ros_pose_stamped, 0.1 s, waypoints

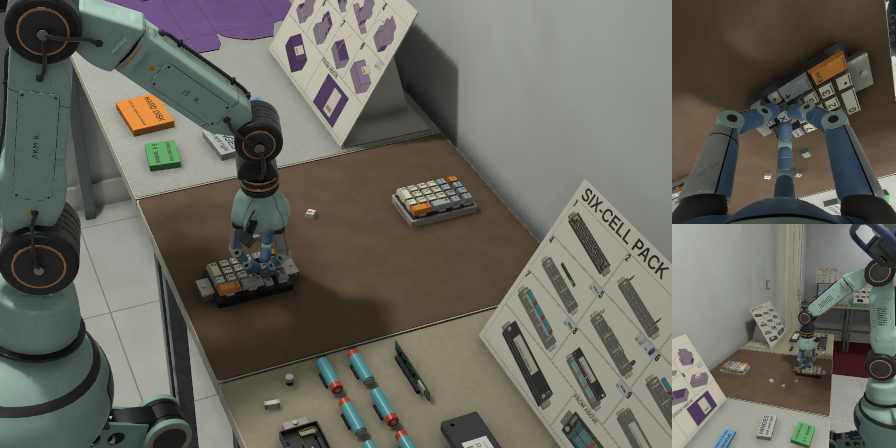R 306 -68 43, 0 -1 -100, -46 89 -1, 13, tips 0 -14 147, 11 7 146, -13 9 147. Base. Camera -119 -1418 1199, 30 74 -61, 93 -37 1
pose: {position: {x: 0.3060, y: -0.0684, z: 0.0429}, orientation: {x: 0.238, y: -0.971, z: 0.005, w: 0.001}}
gripper: {position: 0.0130}
thumb: {thumb_x: 0.0000, thumb_y: -0.0143, thumb_z: 0.1467}
index: {index_x: 0.0111, index_y: 0.0069, index_z: 0.1459}
middle: {middle_x: -0.0131, middle_y: 0.0092, middle_z: 0.1465}
base: {forward: 0.0000, left: 0.0000, turn_left: 0.000}

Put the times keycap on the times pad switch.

pose: {position: {x: 0.3066, y: -0.0680, z: 0.0434}, orientation: {x: 0.239, y: -0.971, z: 0.005, w: 0.001}}
gripper: {position: 0.0125}
thumb: {thumb_x: 0.0000, thumb_y: -0.0151, thumb_z: 0.1467}
index: {index_x: 0.0119, index_y: 0.0077, index_z: 0.1459}
middle: {middle_x: -0.0139, middle_y: 0.0099, middle_z: 0.1465}
base: {forward: -0.0005, left: 0.0000, turn_left: 0.000}
